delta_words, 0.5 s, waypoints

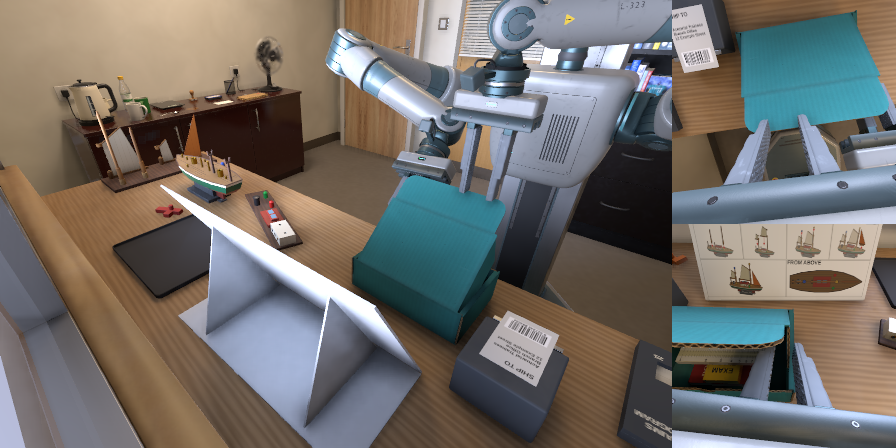R 117 382 629, -52 64 -57, -68 10 73, 24. L 255 270 558, 0 100 0, -72 0 69, 39. Base. Camera 492, -1 52 85, 100 1 0

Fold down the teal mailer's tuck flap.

R right 13 up 17 away 14 tipaway 0 L right 0 tipaway 0 open 1 B500500500
